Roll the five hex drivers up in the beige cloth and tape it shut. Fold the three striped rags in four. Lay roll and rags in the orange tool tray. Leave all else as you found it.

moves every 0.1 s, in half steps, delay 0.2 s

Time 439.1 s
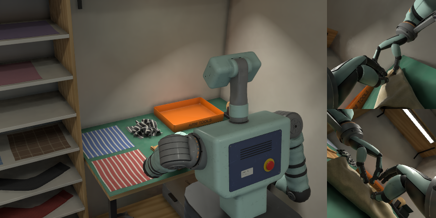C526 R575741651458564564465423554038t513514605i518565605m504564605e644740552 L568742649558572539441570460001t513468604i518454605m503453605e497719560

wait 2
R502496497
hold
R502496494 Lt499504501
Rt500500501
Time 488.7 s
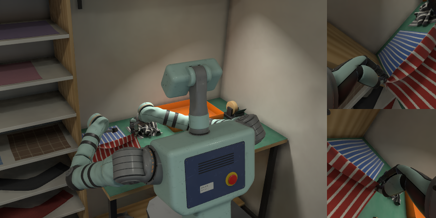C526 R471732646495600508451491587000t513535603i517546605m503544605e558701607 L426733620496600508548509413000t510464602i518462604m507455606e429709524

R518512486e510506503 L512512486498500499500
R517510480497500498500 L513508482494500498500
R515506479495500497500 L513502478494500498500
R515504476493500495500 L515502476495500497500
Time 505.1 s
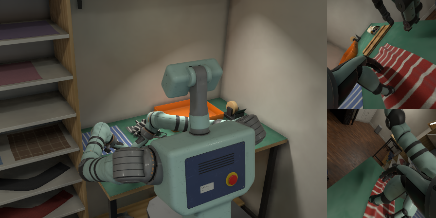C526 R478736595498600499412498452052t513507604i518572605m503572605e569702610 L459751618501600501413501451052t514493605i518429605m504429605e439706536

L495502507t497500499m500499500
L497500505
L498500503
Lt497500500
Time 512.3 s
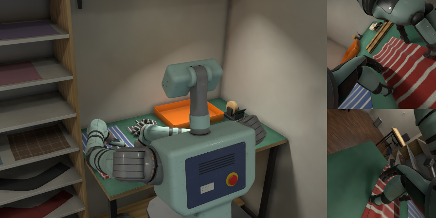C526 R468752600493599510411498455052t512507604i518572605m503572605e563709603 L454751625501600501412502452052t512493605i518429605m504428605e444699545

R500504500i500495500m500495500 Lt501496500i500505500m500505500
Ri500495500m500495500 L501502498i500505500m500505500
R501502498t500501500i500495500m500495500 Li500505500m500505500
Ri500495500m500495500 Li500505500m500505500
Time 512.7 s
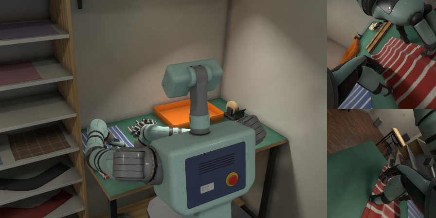C526 R468752600493599510411498455046t513508604i518567605m503565605e563709603 L454751625501600501412501452045t512492605i518435605m503435605e444699545

Ri500495500m500495500 Li500505500m500505500
Ri500495500m500495500 Li500505500m500505500
R502504501i500495500m500495500 Lt500495500i500506500m500505500
Ri500495500m500495500 Li500506500m500505500
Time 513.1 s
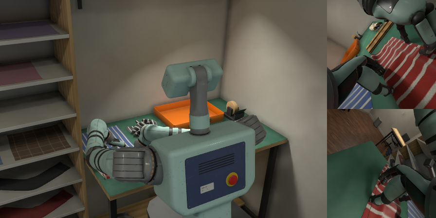C526 R468752600492599510411498455043t512507604i517565605m503560605e563710603 L454751625501600501412501452039t513493605i518440606m503441605e444699545

Ri500494500m500495500 L501504496t500495500i500506500m500505500
Ri500499500m500495500 Lt500494500i500507500m500505500
Rt500502500m500495499 Lt501493500m500506500
Rm500494499 L500504497t500493500i500503499m500506500
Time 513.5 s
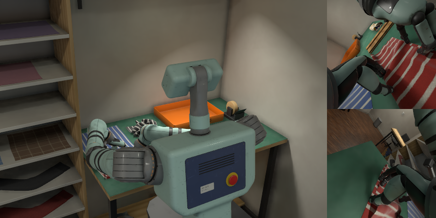C526 R468752600492599510411497455040t512506604i518565606m503554605e563710603 L454751625501600501412502452033t512491605i518444606m504447606e444699545

Rm500495500 Lt500493500m500506500
R502502501m500496500 Lt500493500m500506500
Rm500496500 Lt500492499m500506499
R502504501m500495500 Lt500491500m500506500
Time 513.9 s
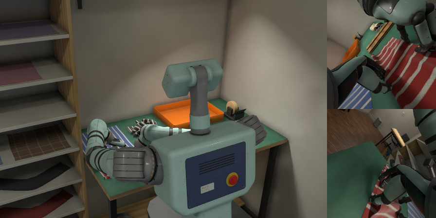C526 R468752600492599510411497455037t512507604i518566606m503548605e563710603 L454751625502600501412502452023t513486605i518446606m503454606e444699545

Rm500495500 Lt500494499i500502499m500501499
Rm500495500 L502502497t500490499i500506499m500501499
Rm500495500 Lt501485497i500509498m500503498
Rt500507500i500496499m500500499
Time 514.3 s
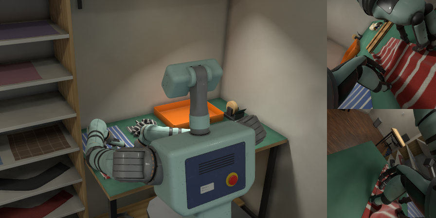C526 R468752600492599510411497455035t512507604i518565606m503542605e563710603 L454751625501600501412501452017t513483605i518448605m503459605e444699545

Rt501512500i500493499m500499499 L504504498t501488497
Rt501515499i500492498m500499498 Lt501492498i499503499m500502500
Ri500493499
Rt501513499i500495500m500498500 Lt500494499
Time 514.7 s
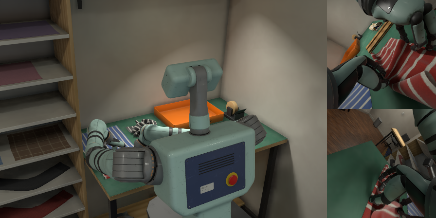C526 R468752601492599510411498455030t513509604i518563605m503540604e563709603 L454752625501600501412501452002t513473603i518455604m503462604e444699545

R500502497t501512499i500496500m500497500 L501502498t500493499i500502500m500502500
Rt501511499 L501504498i500502500
Rt501510498i500495499m501497499 Lt500492498i500503499
Rt501509499 Li500504499m501502499
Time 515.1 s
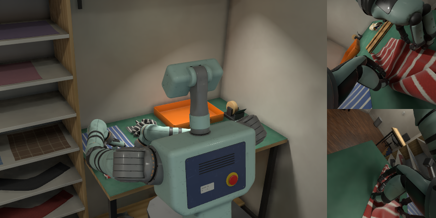C526 R468752601493599510411498455019t513516604i518557605m503538604e563709603 L454752625501600501412502452001t513473604i517456604m503463604e444699545

R500504500i500496499 L502502497
hold
Rt500505499i500496500 Lt500492498
Rt500505499 L501504498
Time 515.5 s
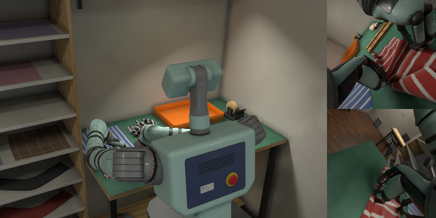C526 R468752601493599510411498455008t513523603i518553604m504535603e563710603 L454752625501600501412502452000t513473604i517457604m504463605e444699545

R501502498t500505499i500497500
Rt500505499
hold
R503504500i500497499
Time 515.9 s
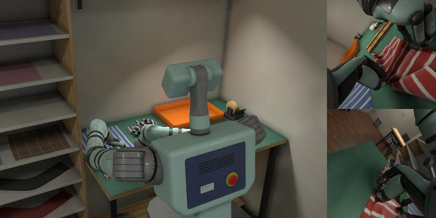C526 R468752600493599510411498455005t513525603i517551604m504535603e563710603 L454752625501600501412502452000t514473604i517457604m504463605e444699545

L502502497
hold
L502504497
hold
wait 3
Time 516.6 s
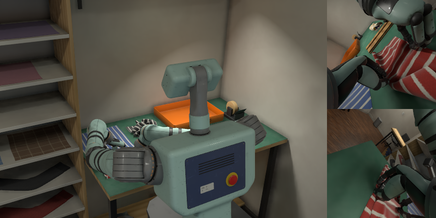C526 R468752600492599510411498455004t513526603i517551604m504535603e563710603 L454752625501600501412502452000t514472604i517457604m504463605e444699545

hold
hold
hold
hold
L502502497
hold
L502504497
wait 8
R503502500t501506499i500496499m500499500 L502502497t500490497i500504498m500503498
Rt501510497i500493498m500498499 Lt501486495i499507497m500504497
Rt501510497 Lt501485495m500505497
R501500498t501509497i500494498
L501500498m501504498
Li500507497
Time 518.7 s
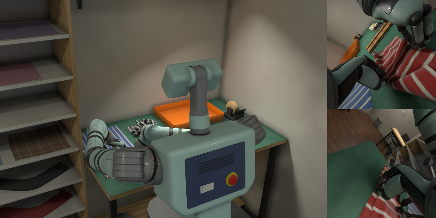C526 R468752601492599510411498455000t513531602i518547603m504534603e563710603 L454752625501600501412502452000t514471603i517458604m503464604e444700545

Li500508497
Ri499496499 L502500497t500486495
hold
hold
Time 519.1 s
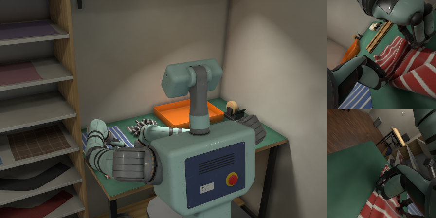C526 R468752600492599510411498455000t514532602i518546603m504534603e563710603 L454752625501600501412502452000t514471604i517458604m504464604e444699545

hold
R502498501t500506498 L502498497
R502494501 L502496497
R503490500 L502492497
R501488498t500501500i501500500m500499500 L502488497
R501484498t500497501i501502501m499501501 L502484497
